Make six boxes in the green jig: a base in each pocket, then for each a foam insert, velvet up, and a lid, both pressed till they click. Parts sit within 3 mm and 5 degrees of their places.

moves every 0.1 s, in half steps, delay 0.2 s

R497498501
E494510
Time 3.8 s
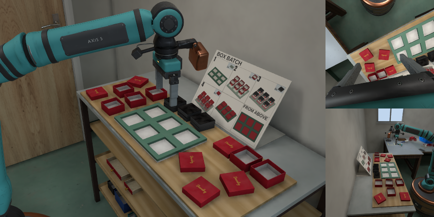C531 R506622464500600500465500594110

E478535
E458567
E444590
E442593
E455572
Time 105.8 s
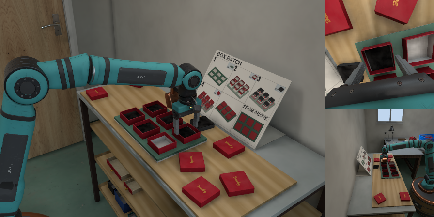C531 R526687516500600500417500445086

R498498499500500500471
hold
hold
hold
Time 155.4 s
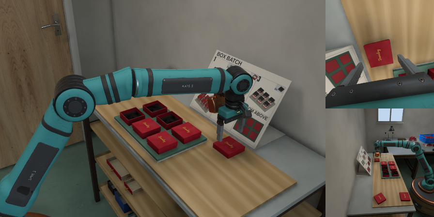C531 R568683500500600500417500444098

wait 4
R499498502
hold
hold
R497516501
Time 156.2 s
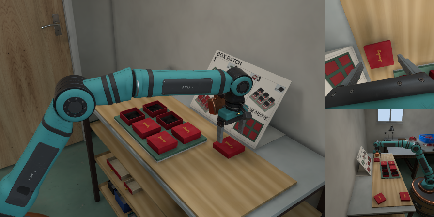C531 R568684499500600500417500444098

R497534501
R497552501
R497554501
R496546499
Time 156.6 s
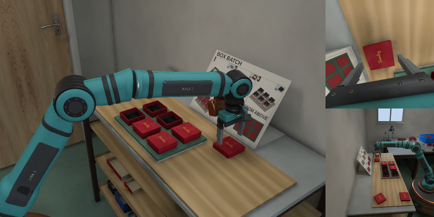C531 R568688500500600500417500444098

R498534499
hold
R500508500
hold
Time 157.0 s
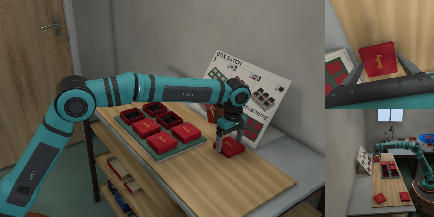C531 R568695500500600500417500444098

R497498501
hold
hold
R497496501500500500488
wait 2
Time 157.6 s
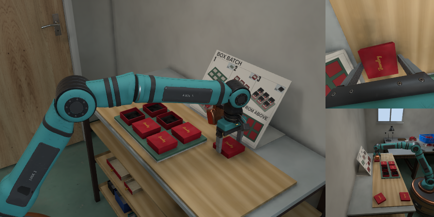C531 R568696500500600500417500444098

hold
R498480499
R498450499
R488418507
R470396519
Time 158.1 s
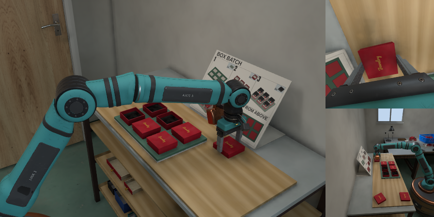C531 R568696500500600500417500444087

R444402539
R414424558
R394452573
R381470581
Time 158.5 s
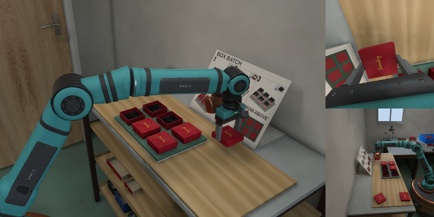C531 R564682502500600500417500444087

R378480583
R375486584
R375492584
R375496584
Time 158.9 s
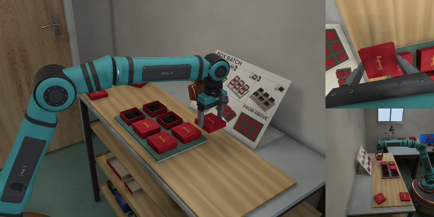C531 R547676514500600500417500444087

R376500582
R378504584
R388510576
R407516562
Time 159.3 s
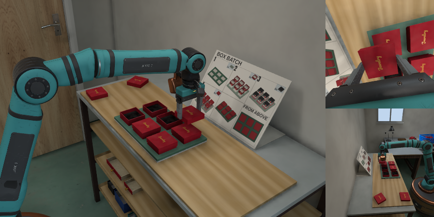C531 R527675528500600499417500444087

R435520543
R463520523
R484516509
R494510501
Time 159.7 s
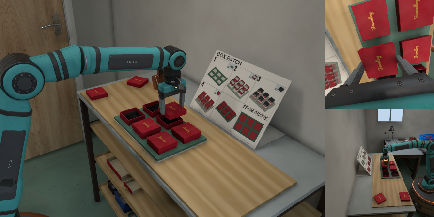C531 R511678539500600499417500444087

hold
hold
hold
hold
